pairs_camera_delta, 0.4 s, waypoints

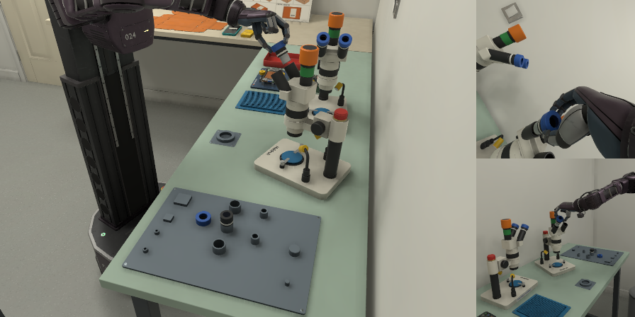R 101 -295 969, 49 86 13, 84 -43 -33, 30, tips 13 18 104, 20 60 105, 5 61 105, -9 36 47, -19 35 42. Base. Camera 651, 0 -81 -59

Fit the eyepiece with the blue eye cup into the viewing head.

position x=+3 y=+8 z=+2 rotation rx=-1.8 ry=+0.9 rz=-0.5 grip=-15 thumb thumb_x=+1 thumb_y=+16 thumb_z=-4 index index_x=-1 index_y=-8 index_z=-2 middle middle_x=+1 middle_y=-8 middle_z=-2 ring ring_x=+0 ring_y=+0 ring_z=+0 little little_x=+0 little_y=+0 little_z=+0 | base forward=+0 left=+0 turn_left=+0.0
